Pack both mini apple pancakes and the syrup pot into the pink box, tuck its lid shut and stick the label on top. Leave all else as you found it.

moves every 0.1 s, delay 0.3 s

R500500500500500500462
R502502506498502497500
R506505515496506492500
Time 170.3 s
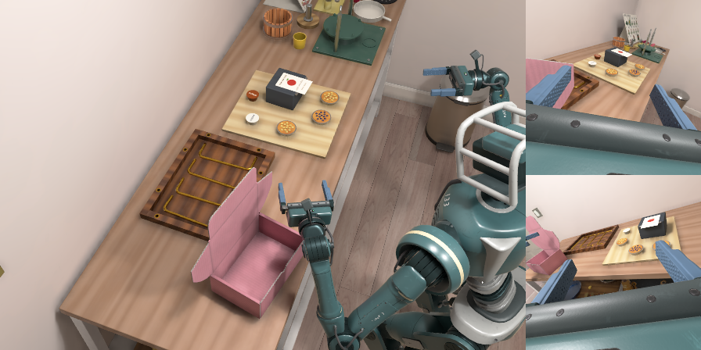C551 R634801597400507500501515599110e712860561 L529799490488506599599505512110e557862407

R508508522494508488500
R509509524493509486500
R509508524493510486500
R510508525493510486500
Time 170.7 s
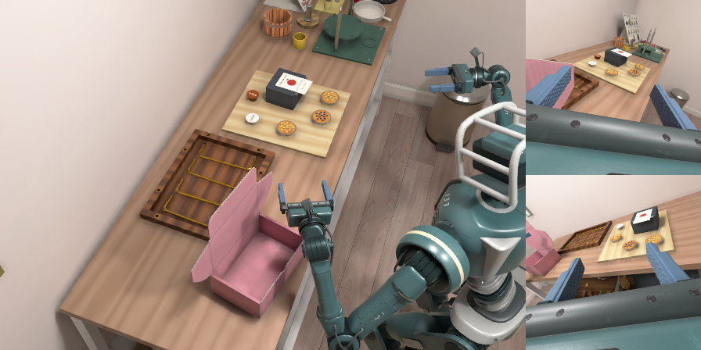C551 R636803601401515505508519598082e714857563 L529799490488506599599505512110e557862407

R510509525493510486500
R510509524493510486500
R511508524493510487500
R511508524493510487500e507473509
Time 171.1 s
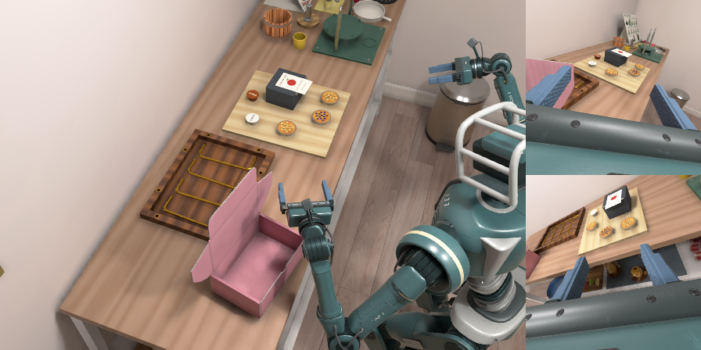C551 R640807612408536516526526593072e722846568 L529799490488506599599505512110e557862407

R511509524493510486500e503472510
R511508523493510486500
R512508523493510486500
R513508523493510486500
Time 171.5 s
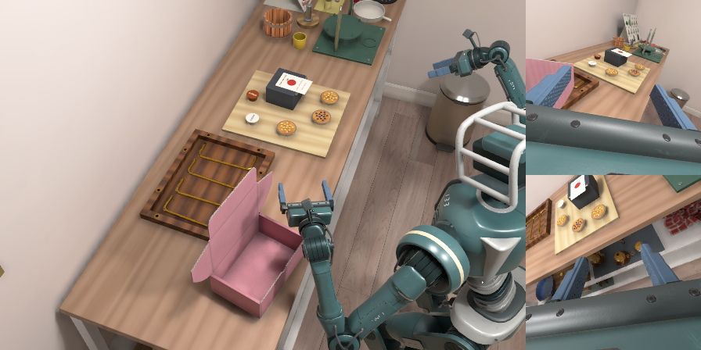C551 R644811623421556524545528585072e727834572 L529799490488506599599505512110e557862407

R513508524493510487500
R512508523493510487500
R511508522493510486500
R512507522493509486500
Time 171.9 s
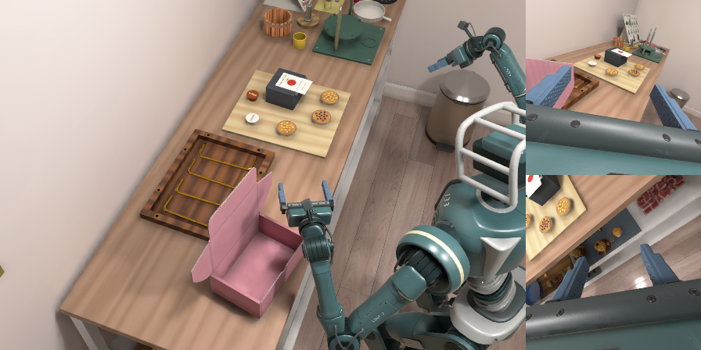C551 R650814633439574527563525573072e725823576 L529799490487506599599505512110e557862407

R512507523493509486500
R512507522493510487500
R512507522494510487500
R512507522494510486500
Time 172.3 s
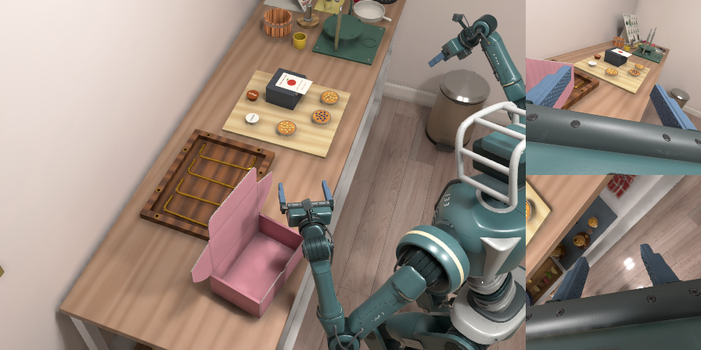C551 R655818643460588525577518561072e714818582 L529799490487506599599505512110e557862407

R511506520494509487500
R509505518494508488500
R507503513496505492500
R503501506499502496500
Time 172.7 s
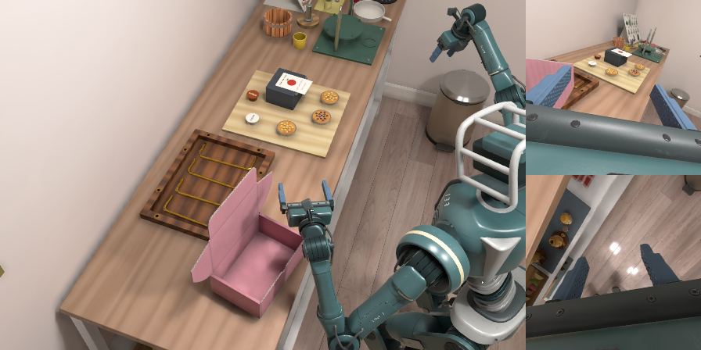C551 R660821652482596519588507547072e702810586 L529799490487506599599505512110e557862407

hold
hold
hold
B501499503
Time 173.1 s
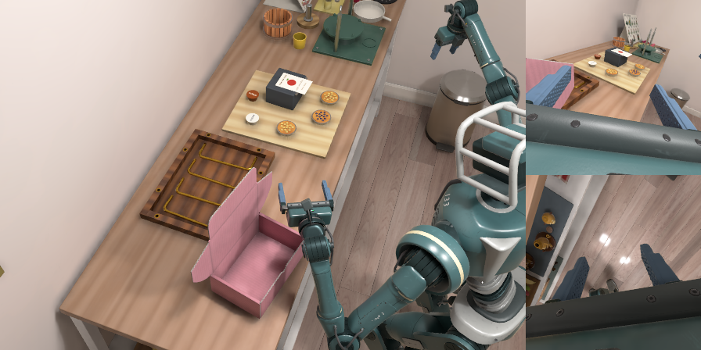C551 R663821656493599515591500541072e693803587 L529799490488506599599505512110e557862407

B503498511
B506496522
B510494533
B513491542
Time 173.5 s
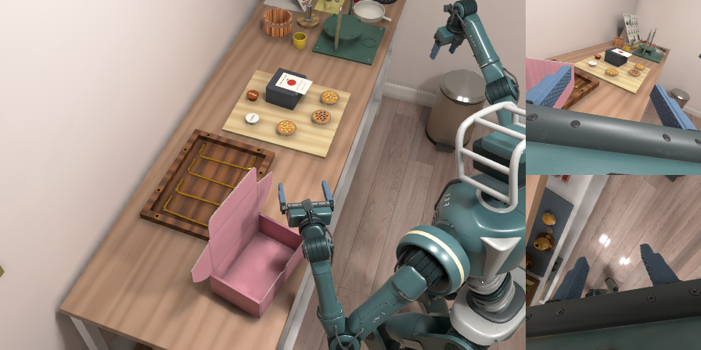C551 R662821657493599516591500542072e692803587 L529799489487506599599505513110e557862407

B516489551
B518488559
B520488566
B522487571
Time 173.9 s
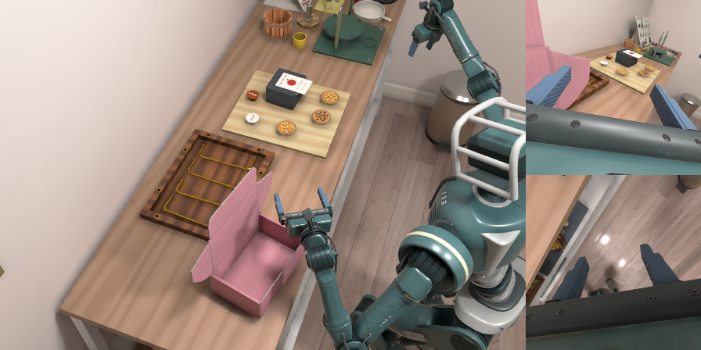C551 R639822662491599515586500552072e680803595 L526799481476506597597505524110e562862403

B523486575
B524486577
B524485578
B524485577
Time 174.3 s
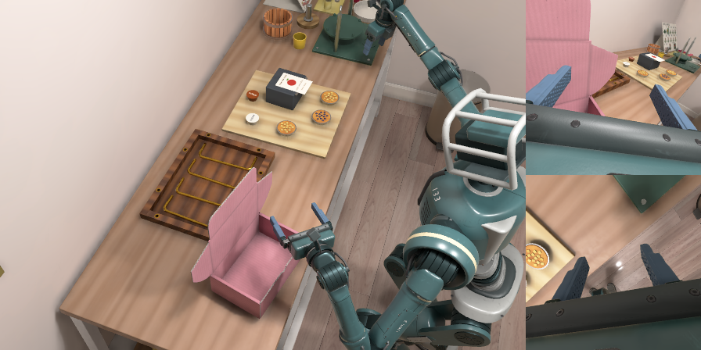C551 R595822665489599513573500568072e650803607 L522799464457506590590505543110e573862395

B523486574
B522487571
B520488567
B518489560
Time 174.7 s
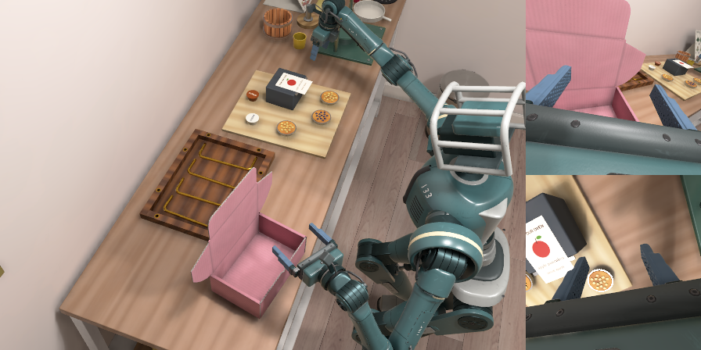C551 R546822657486599510555500583072e613803613 L522799445437506577577505563110e587862390

B516490552
B513491543
B510493533
B506496522
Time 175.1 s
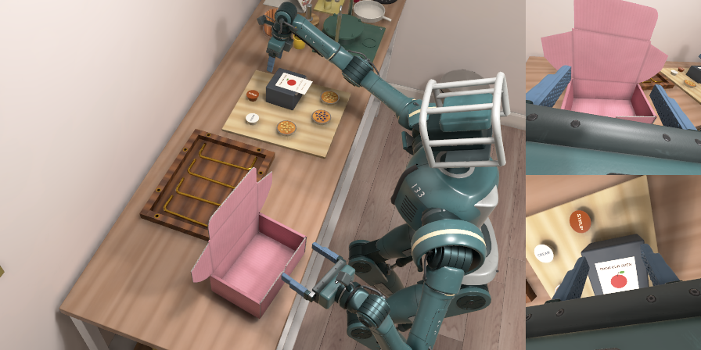C551 R507822641484599507538500593072e580803612 L525799428423506563564505577110e601862387

B503498512
hold
hold
hold
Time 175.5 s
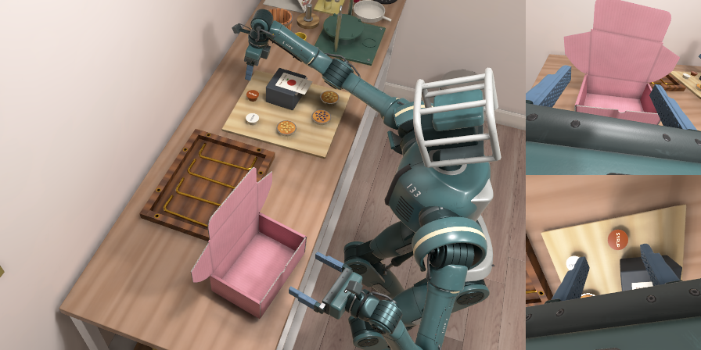C551 R491822632484599505529500596072e563803608 L527800421417506556556505582110e608862387

hold
hold
R500510501
R501520502
R501529504
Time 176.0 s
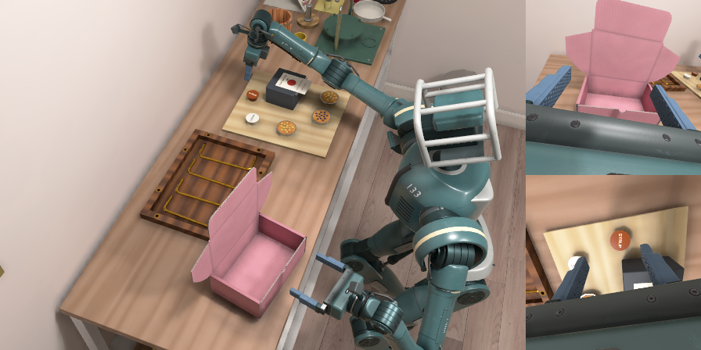C551 R491822631484599505529500596072e563803608 L528799421417506556556505583110e608862387

R500531503
R500527502
R500519502
R500510501
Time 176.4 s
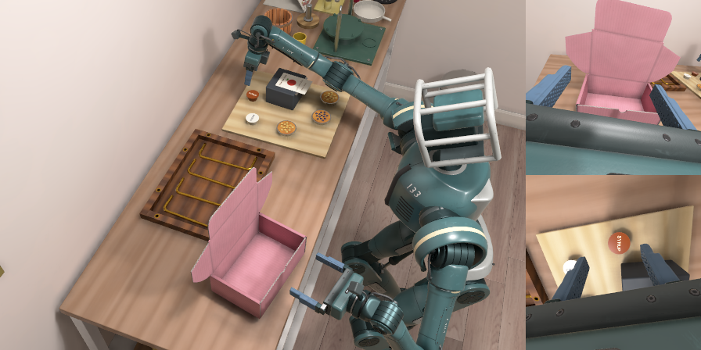C551 R491829632484599505529500596072e565808610 L528799421417506556556505583110e608862387

hold
hold
hold
R502512502
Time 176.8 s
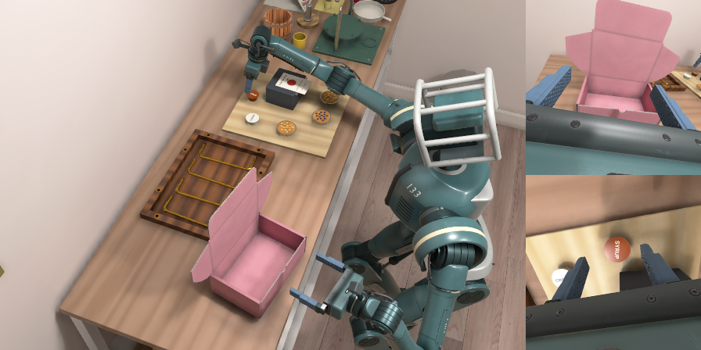C551 R491838633484599505529500596072e567813612 L528799421417506556556505583110e608862387

R503523502
R503528502
R501526501
R501524501
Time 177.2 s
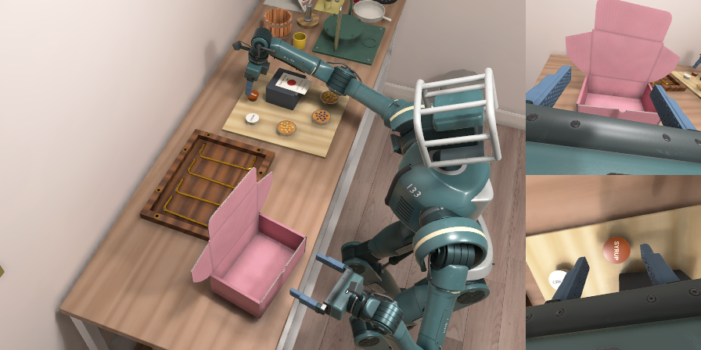C551 R491842633484599505529500596072e568814612 L528799421417506556556505583110e608862387

R500519500
R500511500
hold
hold
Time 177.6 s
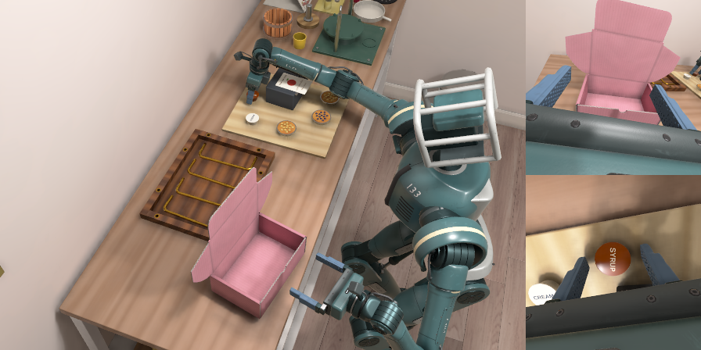C551 R492853634484599505529500596072e571820614 L528799421417506556556505583110e608862387

hold
R499499500499501500470
R499497500
R499497500500500500500
R500498500
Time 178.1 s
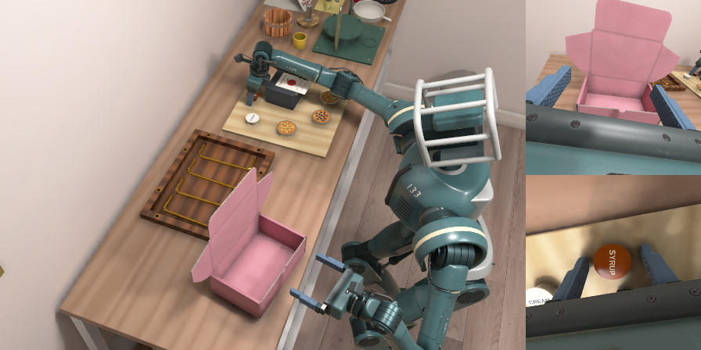C551 R492854634483598505529500596072e571821614 L528799421417506556556505583110e608862387

R500496500
R500491500
R500481500
R500471500
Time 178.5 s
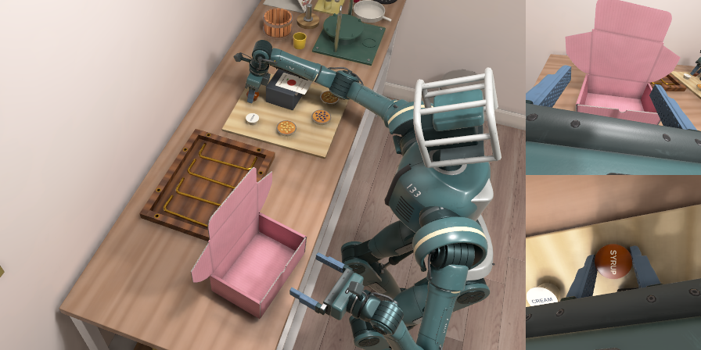C551 R492853634484599505529500596046e571820614 L528799421417506556556505583110e608862387

R501460499
R502455495
R505458483
R508466470
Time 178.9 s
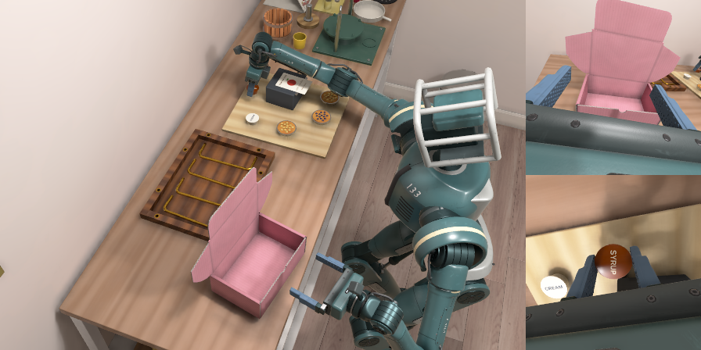C551 R492843634484599505530500596046e569816613 L528799421417506556556505583110e608862387

R512479458e508498507
R515491451e513498511
R516498449e513498510
R515500447e510493508
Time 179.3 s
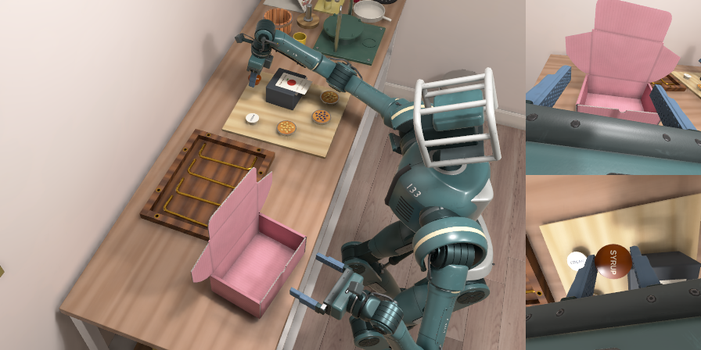C551 R494826624483598505530500596046e567810613 L528799421417506556556505583110e608862387

R515501447e506491505
R515501447e503489502 Le500500500
R515501447e500485499
R515500447e497482497
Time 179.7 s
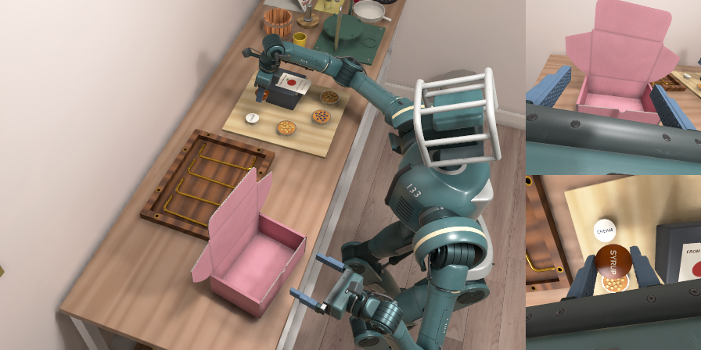C551 R501825602483598506530499595046e573809617 L528800421417506556556505583110e608862387

R515500447e495482495
R515500447499499499500e490483491
R514500447e486484487
R513500448e482485482
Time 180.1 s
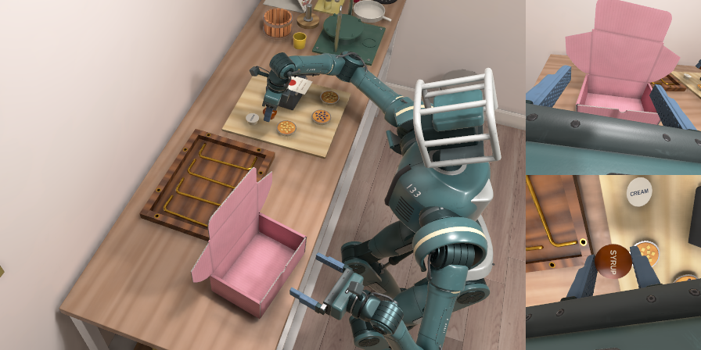C551 R507824579483598506530500595046e573802617 L528799421417506556556505583110e608862387

R512499448e481486480
R511499447e480483476
R510499447e478485472
R509499447500500500500
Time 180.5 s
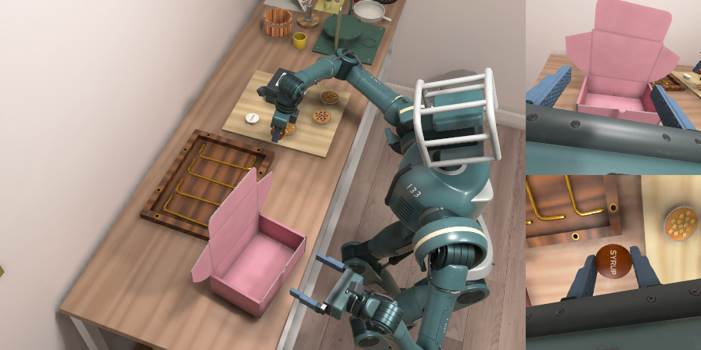C551 R513824556483598505529500596046e567795611 L528800421417506556556505583110e608862387

R508499447
R508499447e482482463
R507499446e485479460
R506499448
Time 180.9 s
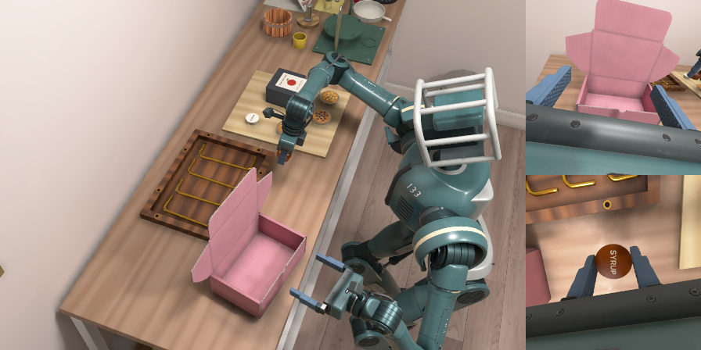C551 R518824533483598505529500596046e557789599 L528799421417506556556505583110e608862387

R505499447
R505498446
R505498447
R506499447
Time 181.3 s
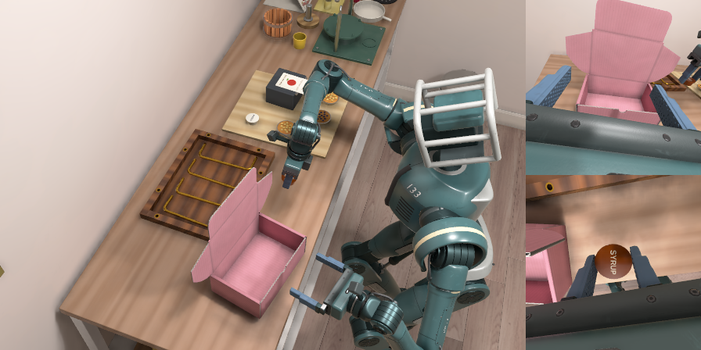C551 R521824509483598505529500596046e549782581 L528799421417506556556505583110e608862387

R505500448
R505499449
R504499458
R503499470
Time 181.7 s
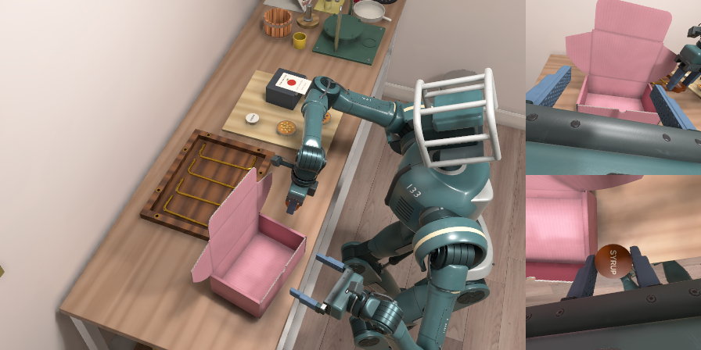C551 R523823486484598505529500596046e545780559 L528799421417506556556505583110e608862387

R501500485
R500500496
hold
hold
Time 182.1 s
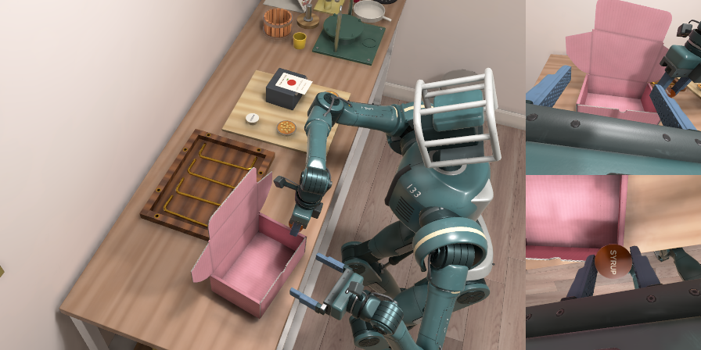C551 R525823469483598505529500596046e547779541 L528799421417506556556505583110e608862387

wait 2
B500503498
B500508495
B500513491
B499518487
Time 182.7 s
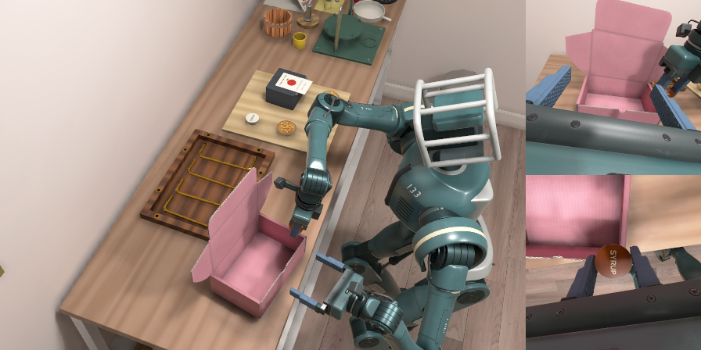C551 R525823469483598505529500596046e547779540 L528799421417506556556505583110e608862387

B499522484
B500526481
B500530479
B500533477
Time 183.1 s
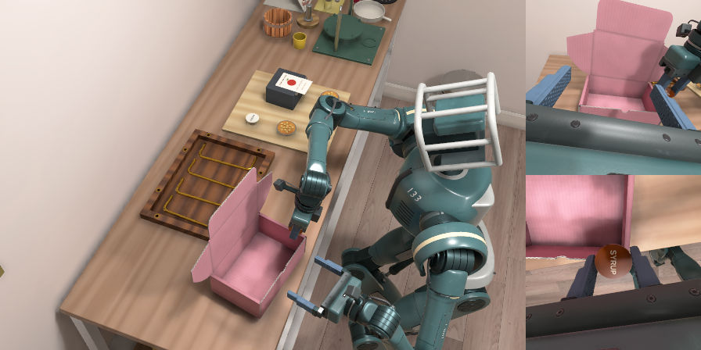C551 R524823467483598505531500595046e548779537 L526799419419506558558505581110e606862383

B499535475
B500536474
B500536474
B500536475
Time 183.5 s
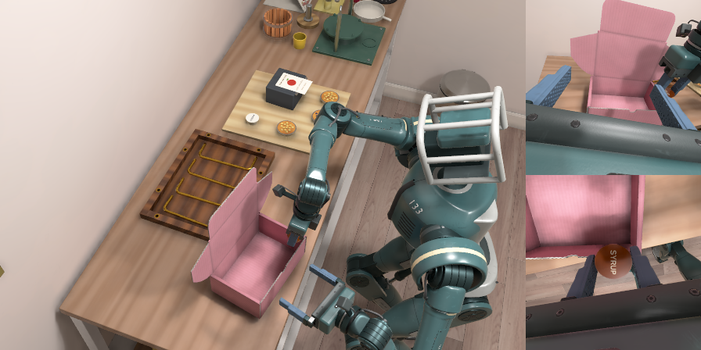C551 R523823461484598506537500593046e551779530 L522799413423506563563505577110e599862372

B499535476
B499533477
B500530478
B500526481
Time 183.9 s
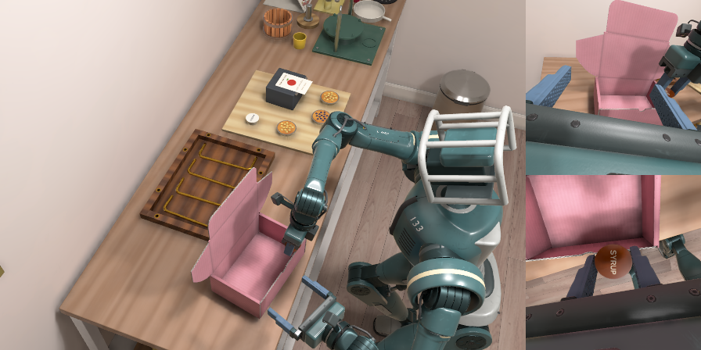C551 R521823454484598508544500590046e555779520 L516799406428506569569505572110e590862359

B500522484
B500518487
B500514490
B500509493
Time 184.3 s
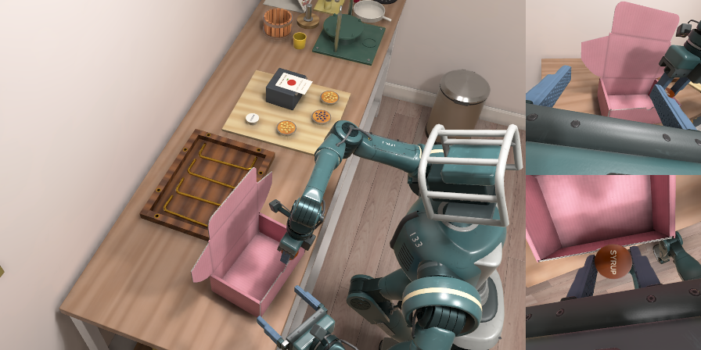C551 R519823448485598509550500586046e557779512 L511800400432506574574505567110e581862349

hold
hold
hold
hold
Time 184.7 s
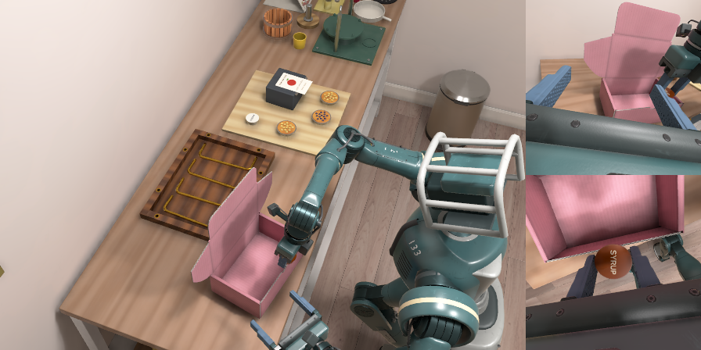C551 R518823445485598509553500585046e558779508 L508800398435506576576505565110e577862344

hold
R490504504
R479509509
R472515511
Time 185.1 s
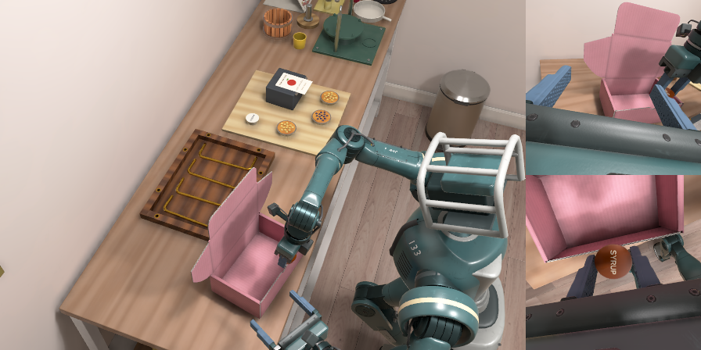C551 R518823445485598509553500585046e558779508 L508799398435506576576505565110e577862344

R471520511
R480528508
R490536504
R497540501
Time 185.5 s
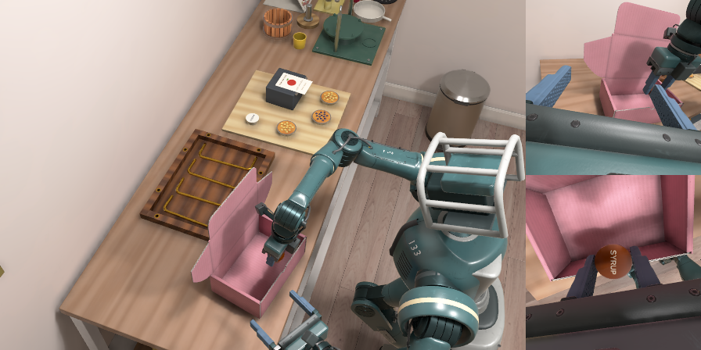C551 R509827449485599509553500585046e557782507 L508799398435506576576505565110e577862344

R500539500
R501535500
R500528500
R500521500
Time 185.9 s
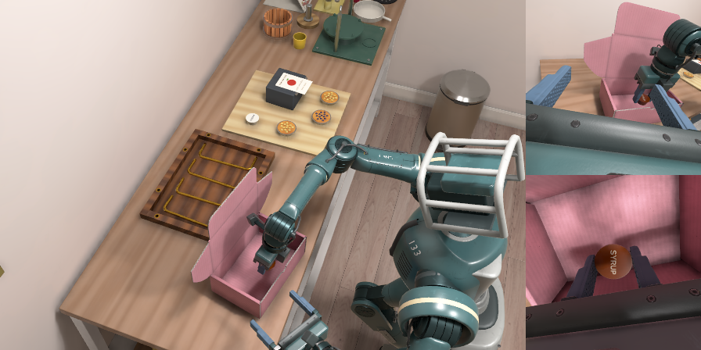C551 R504843451485598509553500585046e555790508 L508799398435506576576505565110e577862344

R500514500
R500507500
hold
hold
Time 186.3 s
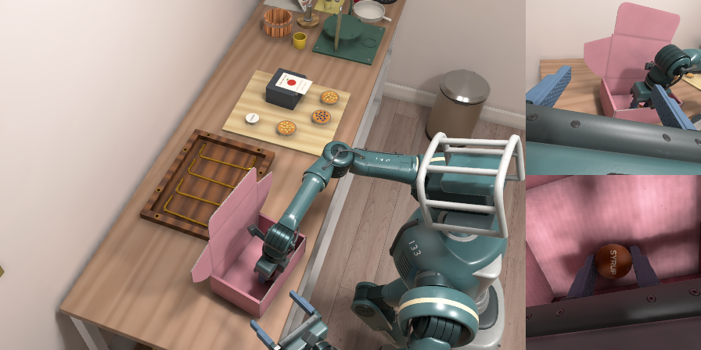C551 R504855451485598509553500585046e553796509 L508799398435506576576505565110e577862344

R500504501500500500540
R500503501501500500540
R500503501501500501540
hold
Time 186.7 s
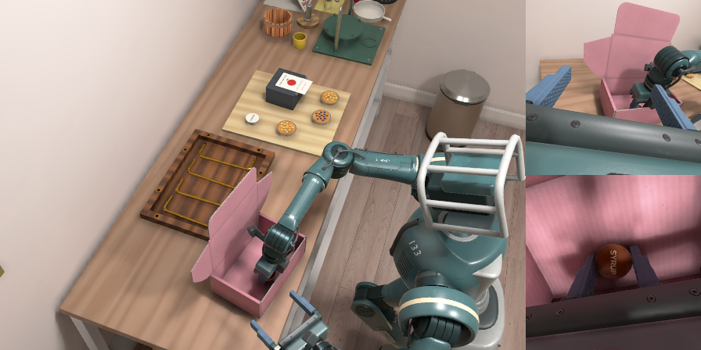C551 R505855450485599509553501585047e553797509 L508799398435506576576505565110e577862344

hold
hold
hold
hold
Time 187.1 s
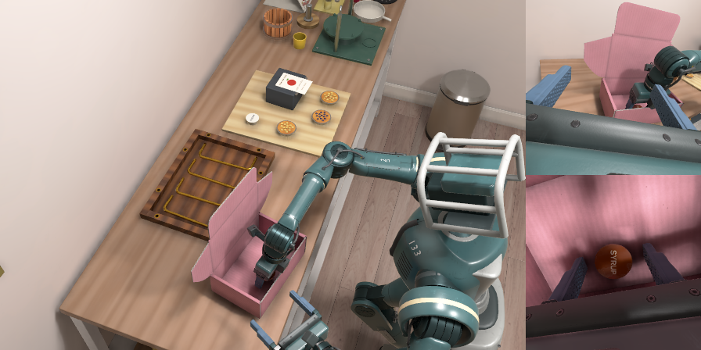C551 R505855451485599508553501585083e553797509 L508799398435506576576505565110e577862344

R500501500
R501490500
R502475499
R503460498
R504453498
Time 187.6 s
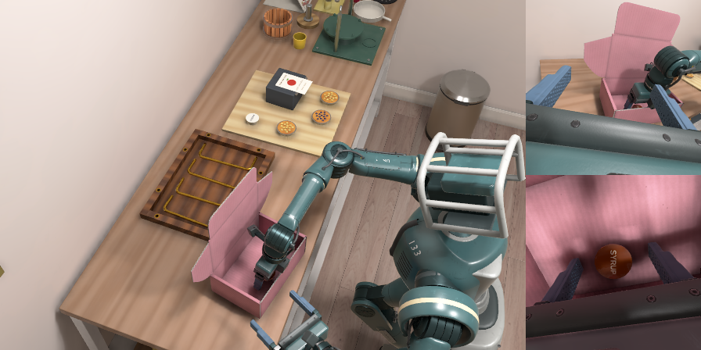C551 R505855451485599509553500585091e553797509 L508799398435506576576505565110e577862344

R505451501500499500500
R507454507500498500500
R512466522500495501500
R517479537500492502500
